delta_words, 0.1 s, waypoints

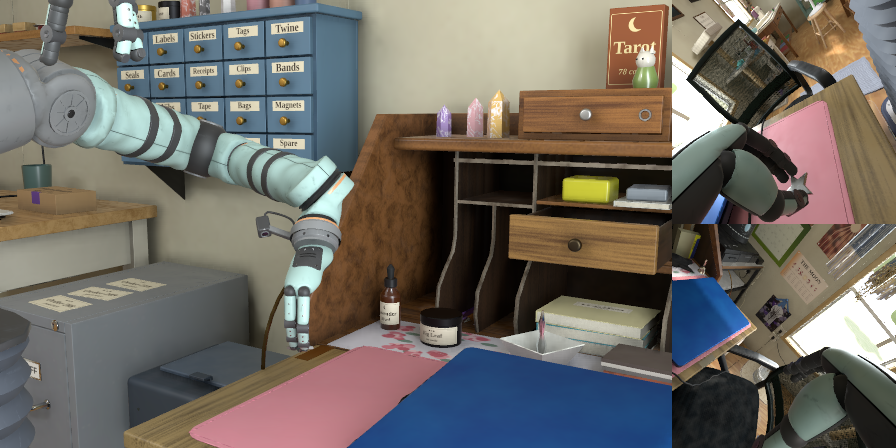R -190 -47 570, 0 100 0, 82 0 -57, 81, tips 13 -10 103, 18 89 104, 3 90 105. L -48 277 862, -3 100 -2, 7 2 100, 17, tips 13 -21 104, 17 -49 105, 4 -52 105. Camera 1106, 0 15 99, 100 1 0

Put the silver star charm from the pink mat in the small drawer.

R right 0 tipaway 0 L right 50 up 47 away 13 tipnear 2 ccw 12 tipright 1 close 15t501492498i499505498m499503499
